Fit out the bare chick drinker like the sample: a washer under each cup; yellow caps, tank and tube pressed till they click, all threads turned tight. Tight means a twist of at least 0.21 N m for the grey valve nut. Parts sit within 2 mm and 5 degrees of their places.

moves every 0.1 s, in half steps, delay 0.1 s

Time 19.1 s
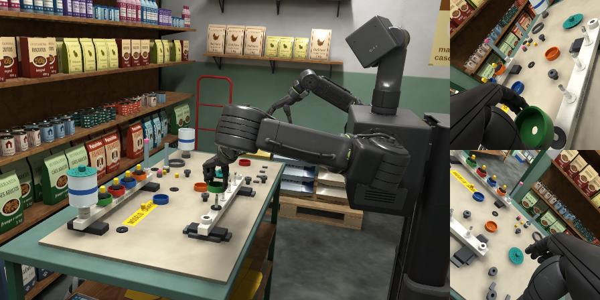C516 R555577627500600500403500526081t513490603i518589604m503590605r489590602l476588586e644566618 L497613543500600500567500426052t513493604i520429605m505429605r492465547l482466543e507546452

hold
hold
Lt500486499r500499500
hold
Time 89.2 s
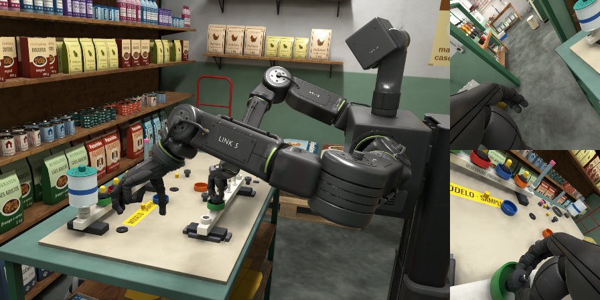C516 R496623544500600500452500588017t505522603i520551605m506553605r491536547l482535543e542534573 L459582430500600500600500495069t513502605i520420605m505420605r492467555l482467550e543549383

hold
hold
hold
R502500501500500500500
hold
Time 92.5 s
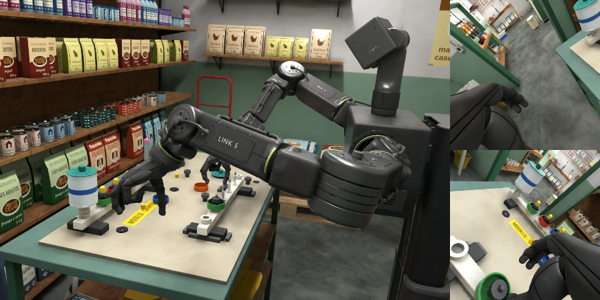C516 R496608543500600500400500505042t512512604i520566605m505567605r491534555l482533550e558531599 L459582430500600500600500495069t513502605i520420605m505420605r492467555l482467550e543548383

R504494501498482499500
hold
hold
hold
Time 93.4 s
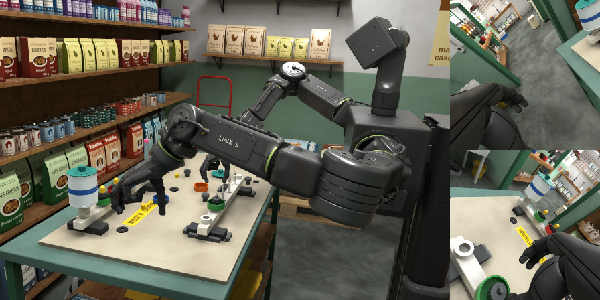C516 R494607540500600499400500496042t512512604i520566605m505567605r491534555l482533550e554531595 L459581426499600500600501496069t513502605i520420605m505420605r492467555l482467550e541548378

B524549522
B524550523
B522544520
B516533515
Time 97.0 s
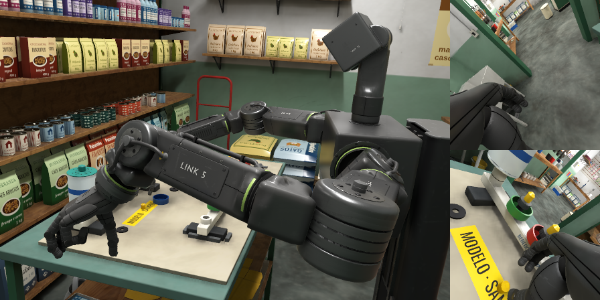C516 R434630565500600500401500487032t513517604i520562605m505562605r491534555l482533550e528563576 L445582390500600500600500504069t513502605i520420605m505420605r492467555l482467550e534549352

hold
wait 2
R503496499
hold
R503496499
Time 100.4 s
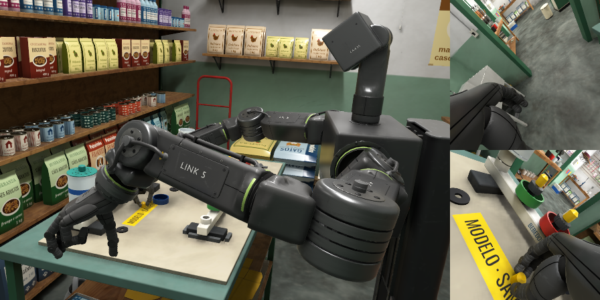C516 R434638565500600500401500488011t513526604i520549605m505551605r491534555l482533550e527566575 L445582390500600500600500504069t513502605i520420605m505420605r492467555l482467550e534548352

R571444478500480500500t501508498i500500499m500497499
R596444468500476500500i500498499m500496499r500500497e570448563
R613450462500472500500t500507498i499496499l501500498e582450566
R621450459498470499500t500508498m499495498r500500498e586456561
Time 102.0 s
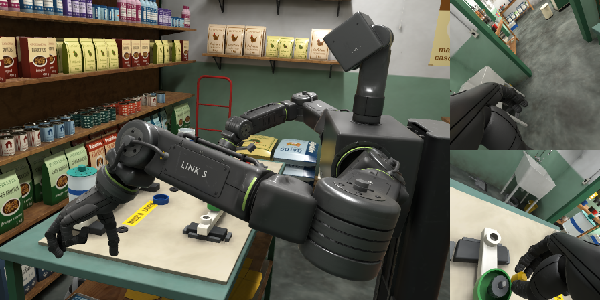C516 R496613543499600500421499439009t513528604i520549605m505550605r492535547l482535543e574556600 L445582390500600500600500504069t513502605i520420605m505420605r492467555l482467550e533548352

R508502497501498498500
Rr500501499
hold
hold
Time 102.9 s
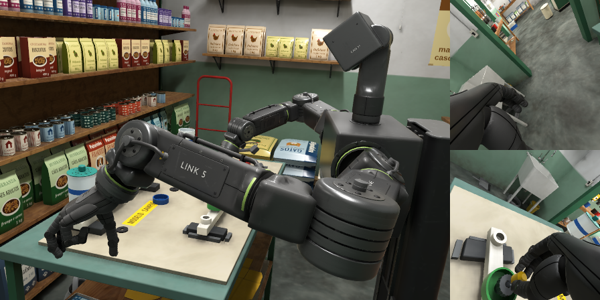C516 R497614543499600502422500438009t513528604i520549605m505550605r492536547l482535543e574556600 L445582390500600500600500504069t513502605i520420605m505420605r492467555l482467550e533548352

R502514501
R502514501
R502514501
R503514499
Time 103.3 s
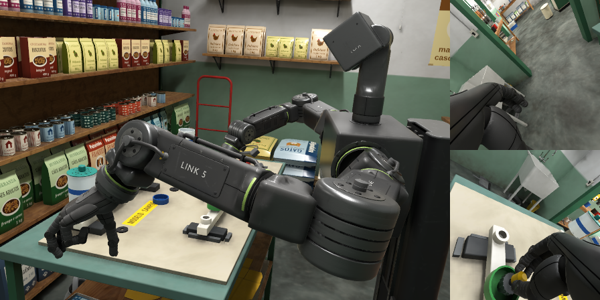C516 R497616543499600502422500438009t513528604i520549605m505550605r492536547l482535543e574556600 L445582390500600500600500504069t513502605i520420605m505420605r492467555l482467550e533548352

R503512499
hold
hold
hold
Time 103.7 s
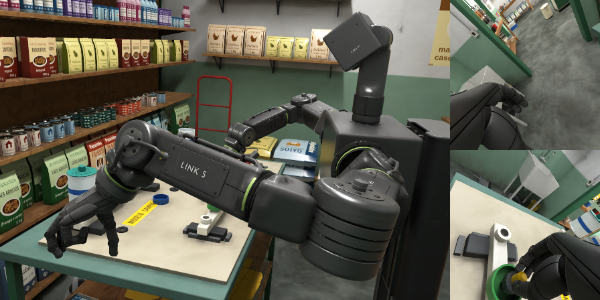C516 R497618543499600502422500438009t513528604i520549605m505550605r492536547l482535543e574557600 L445582390500600500600500504069t513502605i520420605m505420605r492467555l482467550e533548352

hold
Rt500506499i500498500m500497499
Rt501500500i500500501m500499500
Rt500499500i500501500m500501500
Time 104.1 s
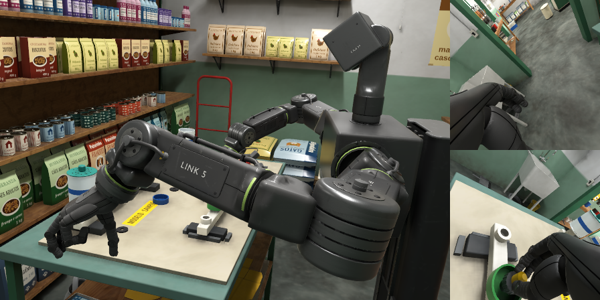C516 R497618543499600502422500438010t512527604i520549605m505551605r492536547l482535543e574557600 L445582390500600500600500504069t513502605i520420605m505420605r492467555l482467550e533548352

R502496501t500499500i500502500m500502500
R504478501t500498500i500503500m500502500
R501460498t500498500i500503500m500503500
R487460489t500493500i500508500m500508500r500500502l500500501
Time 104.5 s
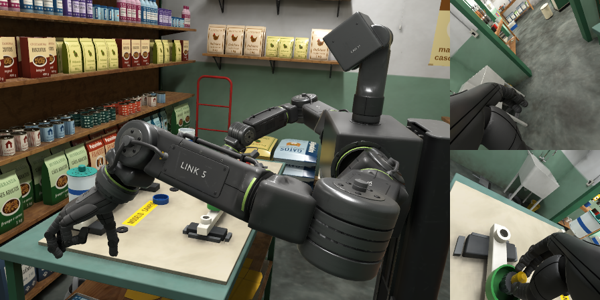C516 R497615543499600502422500438015t512525604i520552605m505553605r492536547l482535543e574556600 L445582390500600500600500504069t513502605i520420605m505420605r492467555l482467550e533548352

R472472478i500508500r500499503l500499504
R468492477t500495500r500498506l500499503
R477504482i500503500r500500504l501499505
R488508491r500500503
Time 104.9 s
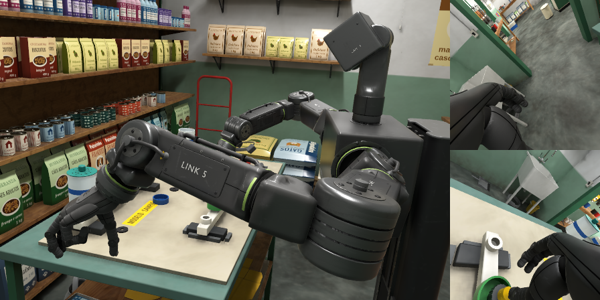C516 R493613539499600502422501438029t512519604i520560605m505560605r492534552l482533547e568554599 L445582390500600500600500504069t513502605i520420605m505420605r492467555l482467550e533548352

R499510497l500499503
R501512503r500500502
R503514503l500500501
R500518504
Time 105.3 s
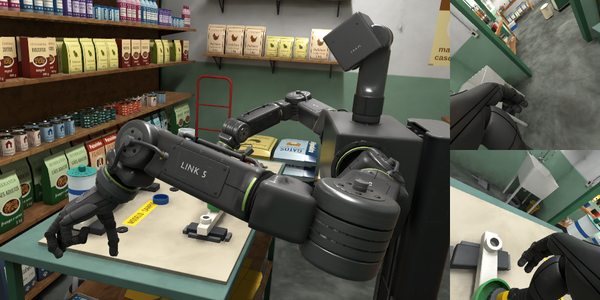C516 R492614539499600502422500438029t513518604i520560605m505560605r492535554l482533550e568554599 L446582390500600500600500504069t513502605i520420605m505420605r492467555l482467550e533548352

R502522505r500499501
R502522507
hold
Rt499498501
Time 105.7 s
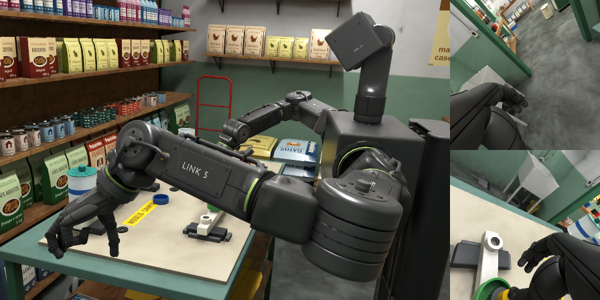C516 R493615539499600503422501438028t513520604i520560605m505560605r492534555l482533550e567554599 L446582390500600501600500504069t513502605i520420605m505420605r492467555l482467550e533548352

hold
hold
R500510504e504498501
R500500504t499497502e506494502
R500490504t498496502
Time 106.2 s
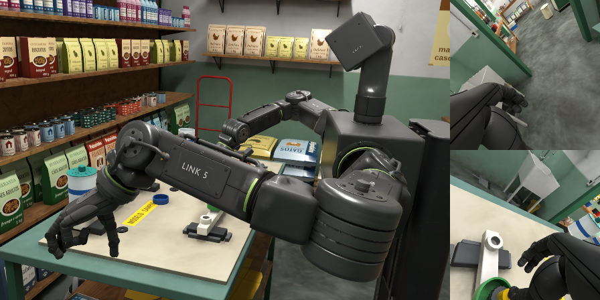C516 R492614539499600503422501438028t513519604i520560605m505560605r492534555l482533550e567554599 L446582390500600500600500504069t513502605i520420605m505420605r492467555l482467550e533548352

R500480504
R489472500497508501500
R474470494496520500500t500500499
R453484488494532498500t501502499
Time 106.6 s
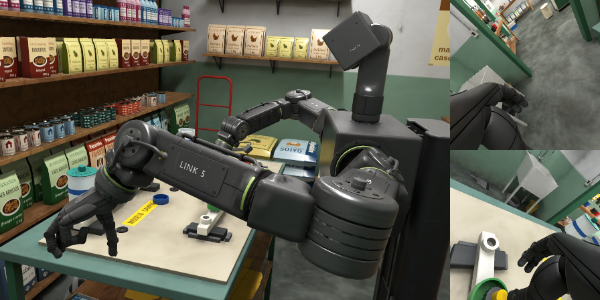C516 R491611540499600502419500441032t512516605i520560605m505560605r492534555l482533550e567553599 L445582390500600500600500504069t513502605i520420605m505420605r492467555l482467550e533548352

R434502483493540497500
R421518482493544497500
R417524481493546497500e415490465
R417526481492546499500e414494461
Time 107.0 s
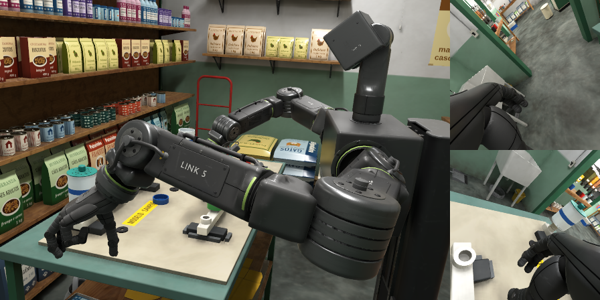C516 R477613537502600497407501464030t512518605i520560605m505560605r492534555l482533550e555551595 L445582390500600500600500504069t513502605i520420605m505420605r492467555l482467550e533548352

R417526481492546499500
R417524481491546501500
R417526481491546501500
R417526481491546501500
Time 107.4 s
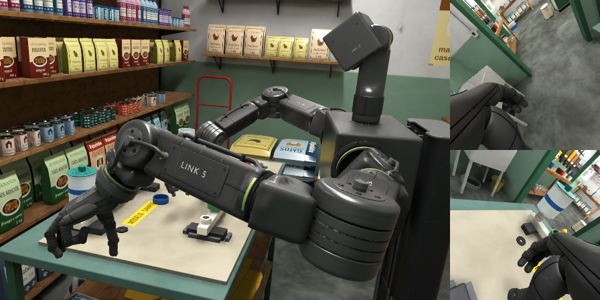C516 R465617534502600492401501485030t512518605i520560605m505560605r492534555l482533550e543551588 L445582390500600500600500504069t513502605i520420605m505420605r492467555l482467550e533548352

R417526481493546502500
R417528481492546503500
R419528482492548503500e429524438
R419528482492548503500e435522436
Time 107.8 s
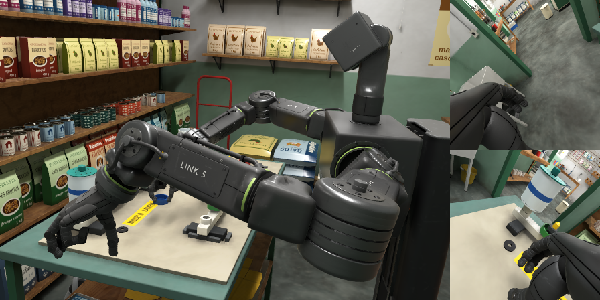C516 R452621531499599488401500511030t512518605i520560605m505560605r492534555l482533550e532555580 L445582390500600500600500504069t513502605i520420605m505420605r492467555l482467550e533548352

R419526482492548503500
R417526481492546503500
R419526482492546505500
R423526483492544505500
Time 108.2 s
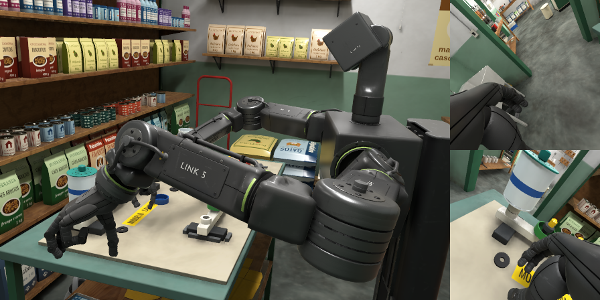C516 R438626527494599484407500536030t512518605i520560605m505560605r492534555l482533550e521559569 L445582390500600500600500504069t513502605i520420605m505420605r492467555l482467550e533548352

R429524483493542506500
R443520487494534504500
R457514490496528505500
R474508494
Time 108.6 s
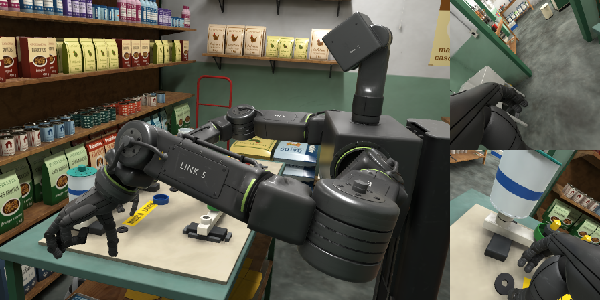C516 R427629525489598482416500554030t512518605i520560605m505560605r492534555l482533550e515564558 L445582390500600500600500504069t513502605i520420605m505420605r492467555l482467550e534548352

hold
hold
R501498503
hold
hold
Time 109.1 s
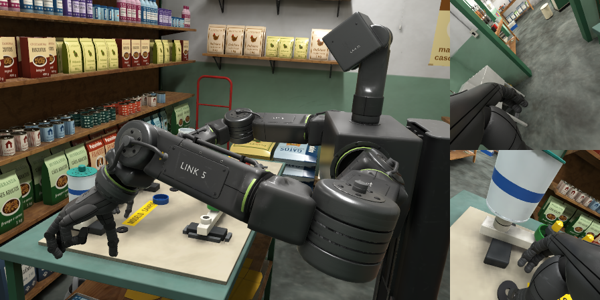C516 R425630524487598482418500557030t512518605i520560605m505560605r492534555l482533550e514565555 L445582390500600500600500504069t513502605i520420605m505420605r492467555l482467550e534548352

hold
hold
R503498503
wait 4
Rt500497500i500504501m500497498
Rt500489501i498514501m499486489
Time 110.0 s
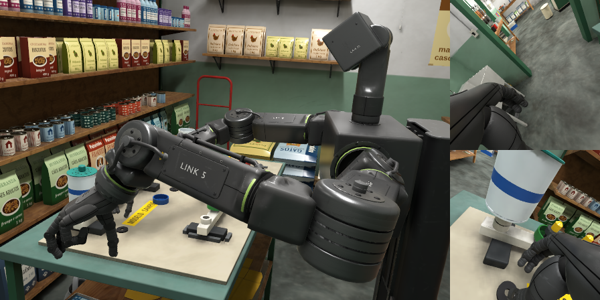C516 R425630524487598482418500557031t512517605i520561606m505560605r492534555l482533550e514565556 L445582390500600500600500504069t513502605i520420605m505420605r492467555l482467550e534548352

Rt500479500i496522500m499478474
Rt500476498i493522497m500481467
Ri495514497m501491473
Rt500491498
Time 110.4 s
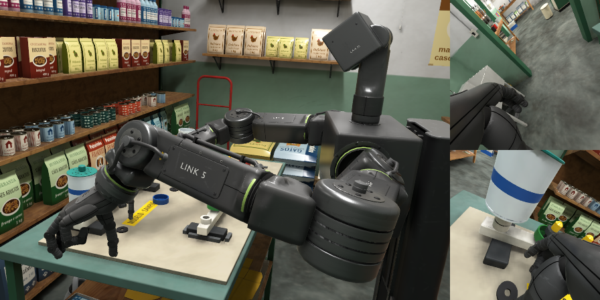C516 R425630524487598482418500557056t512493604i514587604m505536570r492534555l482533550e514565556 L445582390500600500600500504069t513502605i520420605m505420605r492467555l482467550e534548352

Rm501499495
Rm500500496
hold
Rm500501498
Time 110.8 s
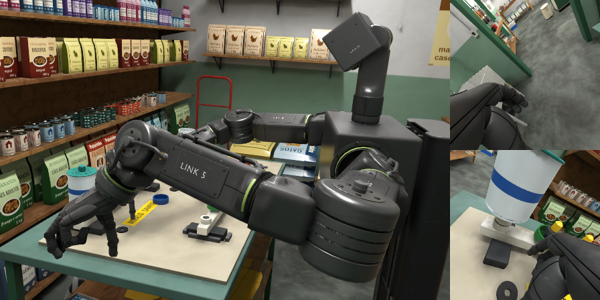C516 R425630524487598482418500557060t512490603i513589604m505536562r492534555l482533550e514565556 L445582390500600500600500504069t513502605i520420605m505420605r492467555l482467550e534548352

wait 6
R506522502501500498500t500509500i499491499e497508490
R506546502t501512497i500485492e494522483
R506566502t500515490i500484487e493534478
R504568501t501512492i500493495
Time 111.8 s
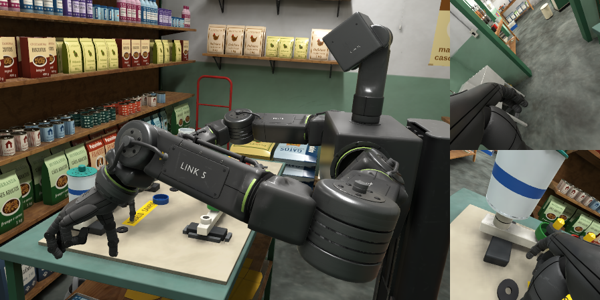C516 R426634525488598483418500557043t513500602i513575600m505537562r492534555l482533550e514568554 L445582390500600500600500504069t513502605i520420605m505420605r492467555l482467550e534548352

R506558502t500506498i500497501m500500499r500500499l500500499
R504542501t500501496i500499497m499500500r499500500l500500501
R504524501t499499499i500501499m500500501l500500501
Rt499502499i500499500m500500499r500500499l500500499
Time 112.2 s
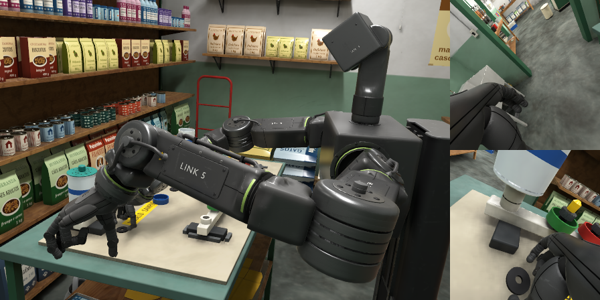C516 R426643525488598483418500557032t513508595i513569594m505537562r492534555l482533550e513572552 L445582390500600500600500504069t513502605i520420605m505420605r492467555l482467550e534549352

Rt500500498i500500498m501500500r500500501l501500500
Rt501500500i500499499
Rt500502500i500497499m500500499r500500499l500500499
Rt500500497i500500498m499500500r501500500l499500500
R504500501t500502498i500499499r500501500l500500499
R501502503t500504498i501497499m500500499r500500499l501500499
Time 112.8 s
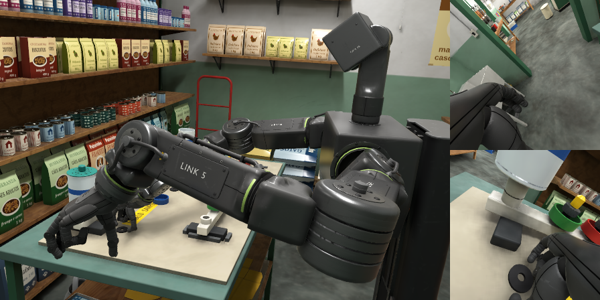C516 R426644525488598483418500557030t513510592i513568592m505537562r492534555l482533549e513573552 L445582390500600500600500504069t513502605i520420605m505420605r492467555l482467550e533549352

R501506503t500499499i500501499m500500501r500500501l501500501
R501508503r500500501l500500501
R504508501m500500501
R504508501
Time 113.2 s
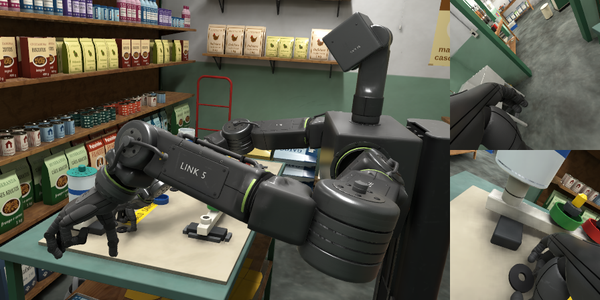C516 R425645525488598483418500557030t513510591i513569591m505537562r492534556l482533550e513574551 L445582390500600500600500504069t513502605i520420605m505420605r492467555l482467550e533549352

R504508501
R504498501
Rt499499500
R502498501
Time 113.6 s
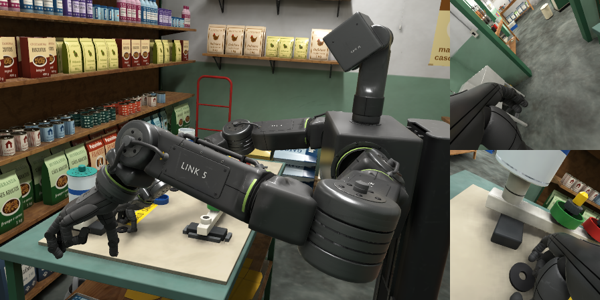C516 R426646525488598483418500557031t513510591i513569591m505537562r492534556l482533550e513574551 L446582390500600500600500504069t513502605i520420605m505420605r492467555l482467550e533548352

hold
hold
hold
Rt500503500i500496500
R504498501500502500500t501505499i501495500
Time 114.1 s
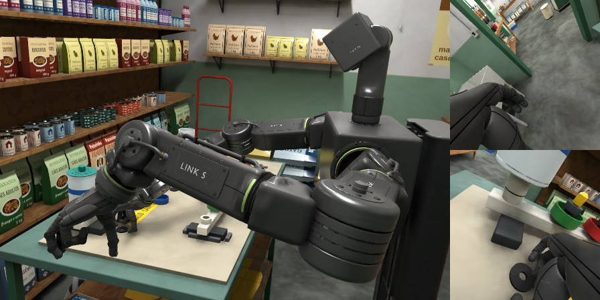C516 R426646525488598483418500557030t513509591i513568591m505537562r492534556l482533550e513574551 L445582390500600500600500504069t513502605i520420605m505420605r492467555l482467550e533549352

Ri501495500
Rt501505500i501495500
Ri500495500
R502498501500502500500i500495500
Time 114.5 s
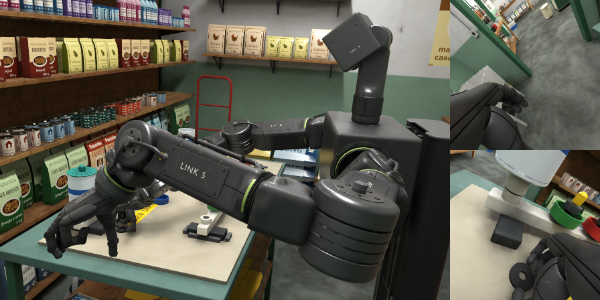C516 R426646525488598483418500558021t514515591i514561591m505537562r492534556l482533550e513574551 L445582390500600500600500504069t513502605i520420605m505420605r492467555l482467550e533549352

Rt500502500i500495500
Rt500502500i500495501
Rt500500499i500499500
Rt500503499i501497499m500500498r500500498l500500498
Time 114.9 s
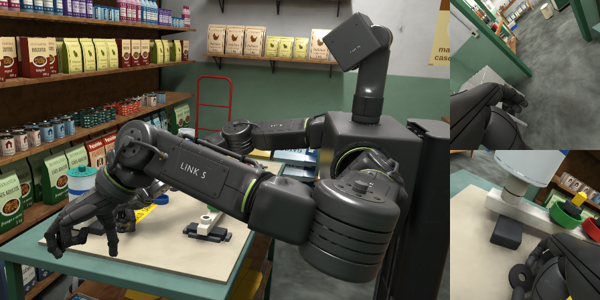C516 R425645525488598483419500559019t514516591i514559592m505537562r492534556l482533550e513574551 L445582390500600500600500504069t513502605i520420605m505420605r492467555l482467550e533549352

R504500501500502500500i501497498m500500497l501500498
Rt500505499i501495498r500500497l501500498
R504490501m500500497l501500498
R505480504500500500500i501494498r500500498l500500498
